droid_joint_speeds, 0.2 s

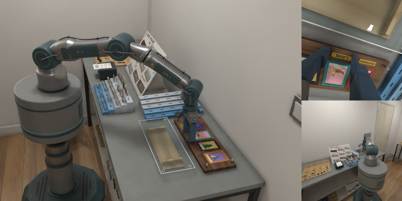R joints 27 69 50 5 64 -38, 688 -317 31, -2 10 -100, -15 98 10, 58. Torso joints 194. Base. Camera 309 -1542 974, 13 84 -52, 99 -14 3

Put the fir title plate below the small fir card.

[0.00, 0.04, -0.10, 0.00, 0.05, 0.00, 0.36, 0.000, 0.000, 0.000, 0.00]
